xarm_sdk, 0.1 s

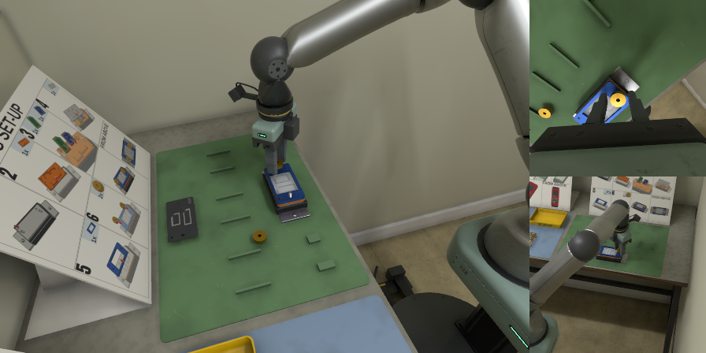R 458 -286 52, 0 0 -100, -66 -75 0, 35. Camera 596 238 498, -15 -73 -67, -97 26 -6
arm.set_servo_cartesian([457.9, -285.7, 51.8, 180.0, -0.2, -41.5])
arm.set_gripper_position(273)

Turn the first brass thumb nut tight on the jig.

arm.set_servo_cartesian([457.5, -286.7, 51.8, 180.0, -0.2, -43.5])
arm.set_gripper_position(111)
